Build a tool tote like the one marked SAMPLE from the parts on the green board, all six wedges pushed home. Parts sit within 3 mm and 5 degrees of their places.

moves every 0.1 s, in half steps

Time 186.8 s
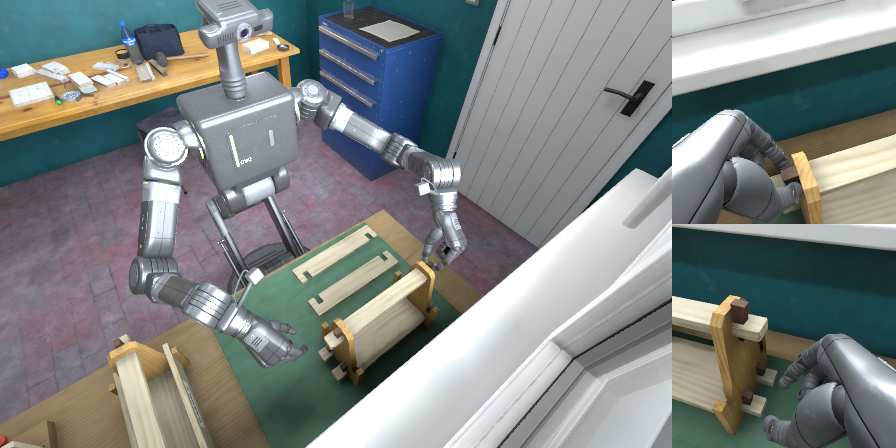C550 R480682318546582534559500419018t515523624i515570625m506543574r490540566l478539560e385680360 L560667359463588470437500578005t516468624i516441626m507455563r490457556l478458550e553659464

Lt500506500i499493500m500500502r500501501l500501501
Lt500510500i499489500m500499504r500501502l501503503
Lm500501506r500502506l500501504
Lt500506500m500503506r500501504l500501503
Lm500501506l501501506
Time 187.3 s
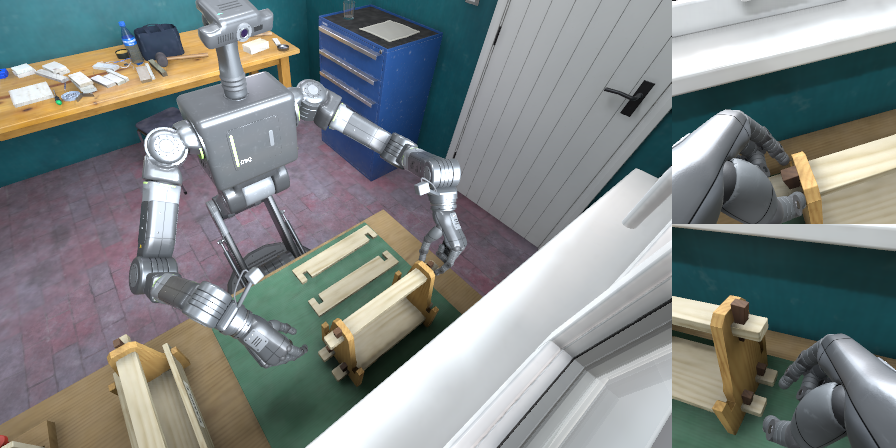C550 R480682318546582534559500419018t515523624i515570625m506543574r490540566l478539560e385680360 L560667359463588470437500578019t515477624i515430626m507457570r490459561l478460555e553659464

Lm499500505r500502503l501501504
R499500504 L499496502m500500502r500502503l501500504
R498504513500496503500 L499488502m500500502r500501503
R499512526502492504500 L499478502
R499526550503486507500 L498470506t500499500r500499501
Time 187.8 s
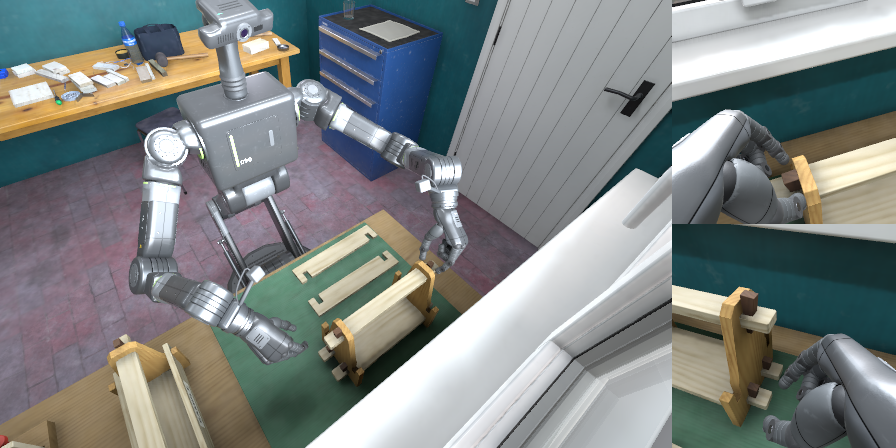C550 R480685322543582537562502422018t515523624i515570625m506543574r490540566l478539560e384680361 L560665359463588470437500578020t515478624i515429626m507457574r490461564l479461559e553658463

R499538575502480511500 L494468513t500498500r500499501
R499546592504476515500 L485476518r500499501
R500552600506472516500 L477492523
R500554593504474515500 L482506519r500500501
R500556580505478513500 L491508509
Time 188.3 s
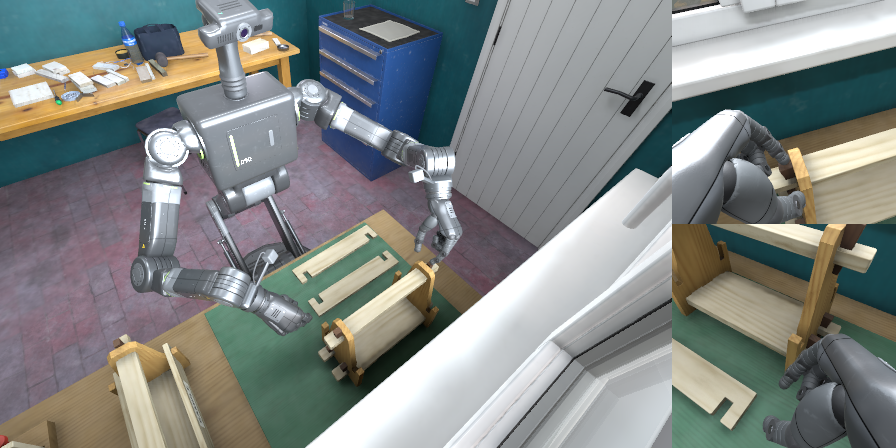C550 R479698346523585547577513437018t515523624i515570625m506543574r490540566l478539560e382685365 L557662363463588469437501578019t516476624i515429626m507457574r490460566l479461559e554658466

R500554556503484510500 L498504503
R500550534501490506500 L497498500
R500536514500496503500 L500480503
R499522504 L501466506
R497508500 L504468515502502501500
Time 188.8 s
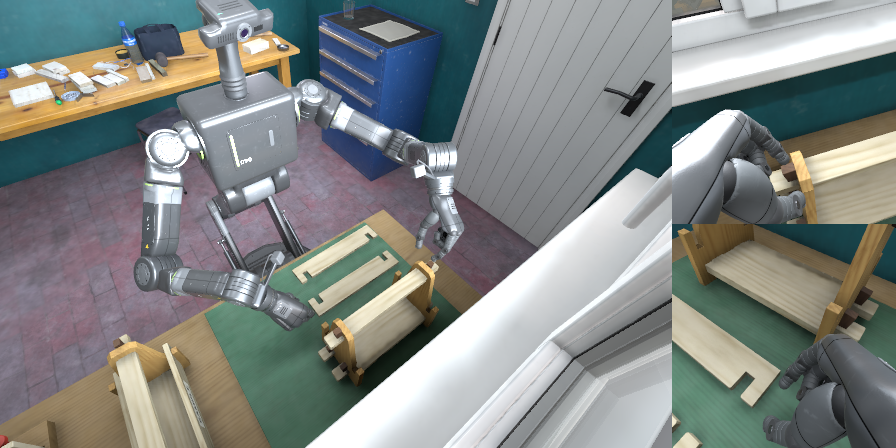C550 R479708352517585549580517442018t515523624i515570625m506543574r490540566l478539560e382689368 L557658364463588470437500578019t516476624i515429626m507457574r490460566l479461559e555657466

L502486526502506501500
L499520543503510502500
L494554557507514505500e507522559
L493576569508516506500
L492584575508520506500
